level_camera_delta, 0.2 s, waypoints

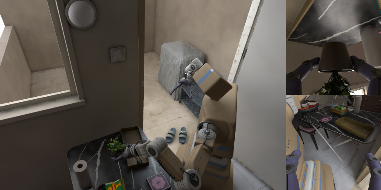R 280 855 1134, -39 47 -79, -87 11 49, 126, tips 0 -74 146, 0 74 147. L -132 912 675, -66 65 37, -49 -1 -87, 55, tips 0 40 146, 0 -32 146. Camera 1742, 1 60 80, 100 -1 0

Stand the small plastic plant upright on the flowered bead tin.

R500500500500500500500 L553502478500510499485t500489499i500515497
